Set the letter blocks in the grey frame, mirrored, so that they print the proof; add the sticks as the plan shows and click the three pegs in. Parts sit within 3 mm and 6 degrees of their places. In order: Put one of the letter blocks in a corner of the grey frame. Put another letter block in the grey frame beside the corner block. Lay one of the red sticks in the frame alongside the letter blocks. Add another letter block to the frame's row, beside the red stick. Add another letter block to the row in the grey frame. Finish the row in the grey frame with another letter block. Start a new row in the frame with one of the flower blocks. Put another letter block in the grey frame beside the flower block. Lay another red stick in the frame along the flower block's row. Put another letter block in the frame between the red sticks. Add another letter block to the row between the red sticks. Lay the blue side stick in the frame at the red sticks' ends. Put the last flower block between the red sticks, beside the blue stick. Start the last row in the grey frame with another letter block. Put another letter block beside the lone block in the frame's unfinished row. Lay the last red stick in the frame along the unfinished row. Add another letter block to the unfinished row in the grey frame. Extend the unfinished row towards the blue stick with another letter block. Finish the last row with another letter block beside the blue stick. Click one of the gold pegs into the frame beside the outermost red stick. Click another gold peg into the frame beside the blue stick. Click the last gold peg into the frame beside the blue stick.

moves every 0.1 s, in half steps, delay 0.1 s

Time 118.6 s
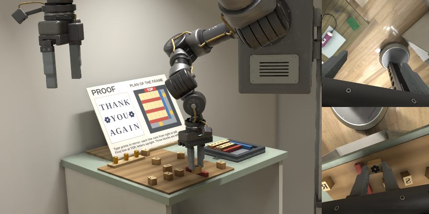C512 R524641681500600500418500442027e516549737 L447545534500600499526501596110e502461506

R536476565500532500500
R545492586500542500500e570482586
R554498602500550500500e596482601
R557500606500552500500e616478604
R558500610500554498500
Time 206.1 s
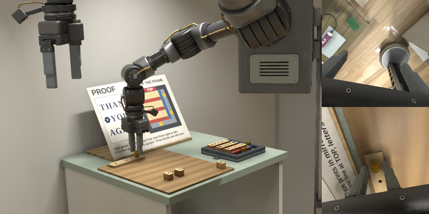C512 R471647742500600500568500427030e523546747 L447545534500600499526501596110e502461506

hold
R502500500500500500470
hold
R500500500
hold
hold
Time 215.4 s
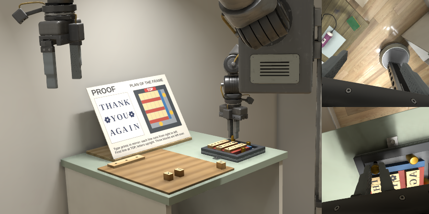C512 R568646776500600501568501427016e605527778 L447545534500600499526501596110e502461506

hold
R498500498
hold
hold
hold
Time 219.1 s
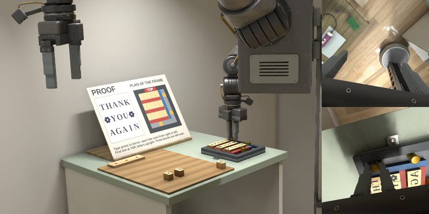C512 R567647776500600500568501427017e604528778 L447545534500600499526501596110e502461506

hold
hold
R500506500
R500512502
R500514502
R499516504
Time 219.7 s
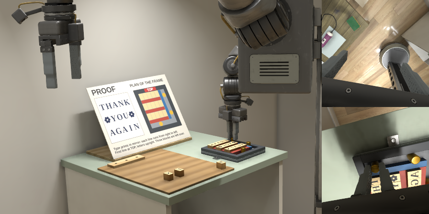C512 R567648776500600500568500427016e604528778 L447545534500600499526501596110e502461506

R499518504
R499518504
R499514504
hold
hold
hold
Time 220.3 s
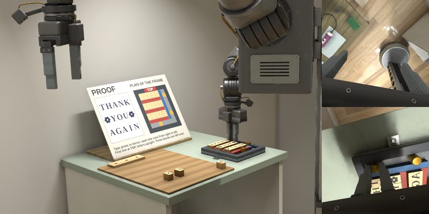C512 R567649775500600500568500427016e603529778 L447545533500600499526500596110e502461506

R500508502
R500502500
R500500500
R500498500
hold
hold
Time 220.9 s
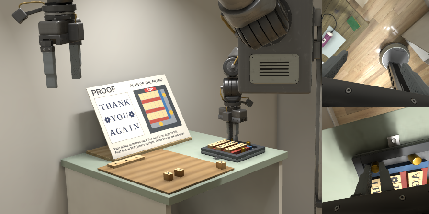C512 R567649776500600500568500427016e603529778 L447545534500600499526501596110e502461506

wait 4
R500496500
hold
hold
hold
R500494500
hold
hold
hold
R500494500500500500510
R500494500500500500505
hold
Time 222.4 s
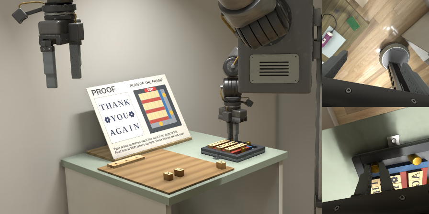C512 R567649776500600500568500427016e604529778 L447545534500600499526501596110e502461506

hold
R502484498
R502458500
R497444492
R489450476
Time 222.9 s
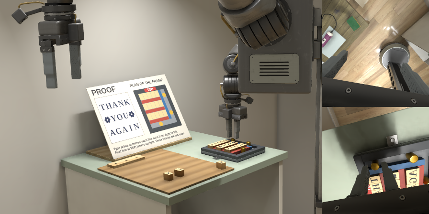C512 R567643776500600500568500427021e608525777 L447545534500600499526501596110e502461506

R479454457500500500540
R469448442500500500540
R463438429500500500540
R460430420500500498540
R460428418500500498540
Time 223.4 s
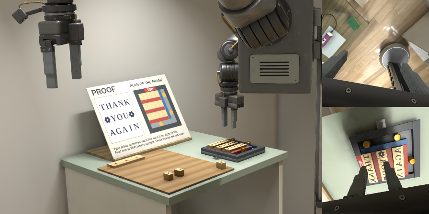C512 R560629763499600500568501427048e607523778 L447545534500600499526501596110e502461506

R462430422498500500540
R468440433498500500540
R475454446
R482472465
R492488483
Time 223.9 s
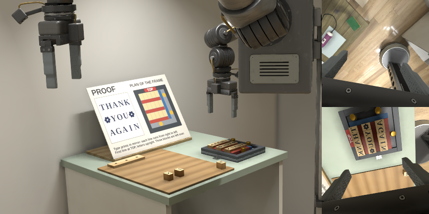C512 R552614746500600500568501427110e598525779 L447545534500600499526501596110e502461506

hold
hold
R500500500
hold
hold
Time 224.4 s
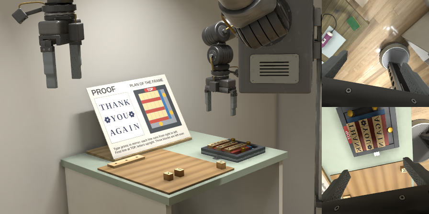C512 R552613745500600500568500427110e597525779 L447545534500600499526501596110e502461506

hold
hold
R500502500
hold
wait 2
R518514502500500500460
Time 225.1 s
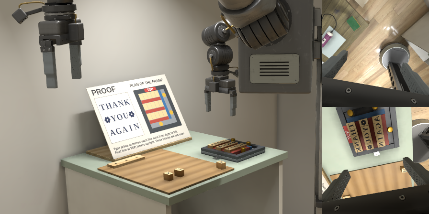C512 R552613745500600500568500427110e597525779 L447545534500600499526501596110e502461506

R538532505500500500460
R561554508500500500460
R580570508500500500460
R592582510500500500460
R597586510500500500466
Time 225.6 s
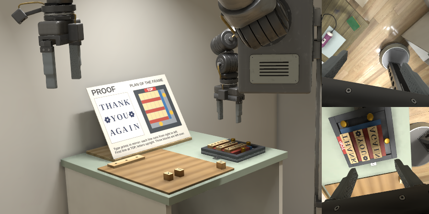C512 R565625746501600500568500427063e608524777 L447545534500600499526501596110e502461506

R595582510
R588576509
R569562509
R554546507
R530524504
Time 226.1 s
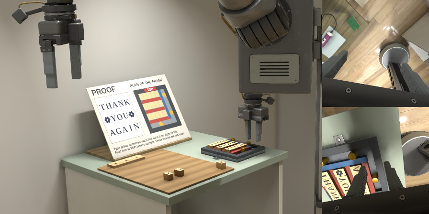C512 R586644749501600500568500427036e613524776 L447545534500600499526501596110e502461506

hold
hold
hold
hold
hold
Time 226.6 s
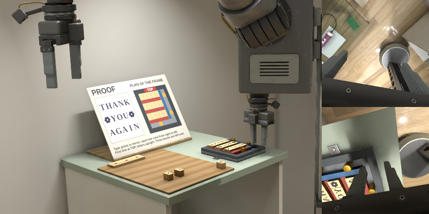C512 R588646749500600500568500427036e613524776 L447545534500600499526501596110e502461506

R500506500
R500510498
R500512498
R498512500502500500500
R498512500
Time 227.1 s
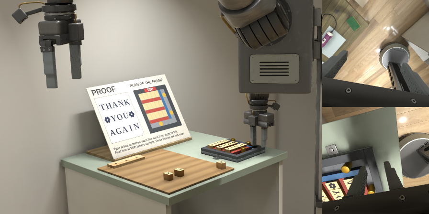C512 R588648749500600500568500427036e611526777 L447545534500600499526501596110e502461506

R500512498
R500512498
R500510500
R498506504
R495504505
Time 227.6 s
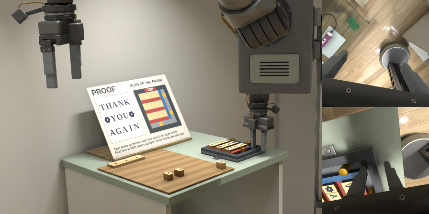C512 R588651749500600500568500427036e610528777 L447545534500600499526501596110e502461506

R493502505
R496500503
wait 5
R502500500
hold
hold
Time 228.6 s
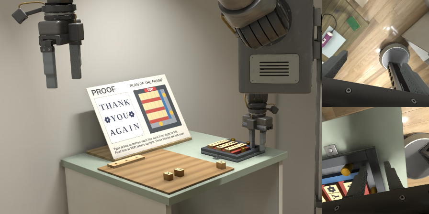C512 R587651750500600500568500427036e610528777 L447545534500600499526501596110e502461506

hold
R502498498
R502490496
R502472496
R502452498
R502436498
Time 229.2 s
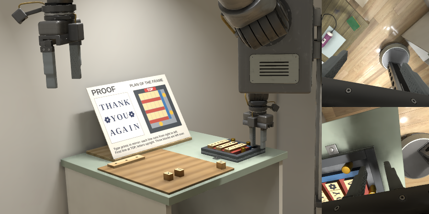C512 R587646749500600500568500427036e613524776 L447545534500600499526501596110e502461506

R498432498
R482440498
R466448496498500500540
R446444493498500500540
R433434491500500500540
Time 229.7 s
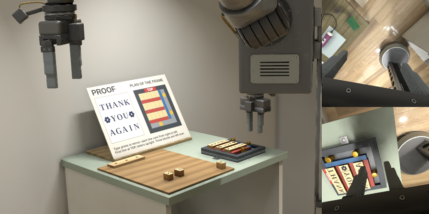C512 R582631748500600500568500427044e618516775 L447545534500600499526501596110e502461506

R425426490500500500540
R427426491500500500540
R439436492500500500537
R454454496
R474474499
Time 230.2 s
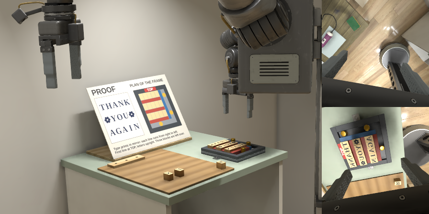C512 R566614746499600500568501427110e612519777 L447545534500600499526501596110e502461506

hold
R498500500
hold
hold
hold
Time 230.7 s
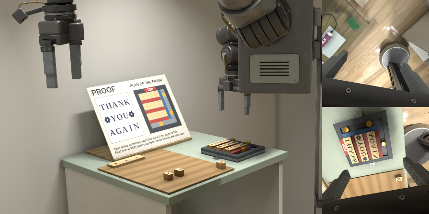C512 R564613746500600500568500427110e611519777 L447545534500600499526501596110e502461506

hold
hold
hold
hold
hold
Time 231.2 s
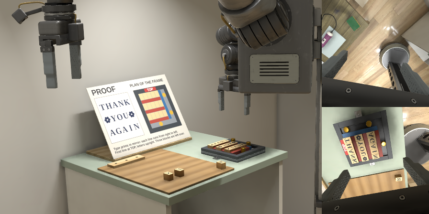C512 R564613746500600500568500427110e611519777 L447545534500600499526501596110e502461506

hold
hold
hold
hold
hold
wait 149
done
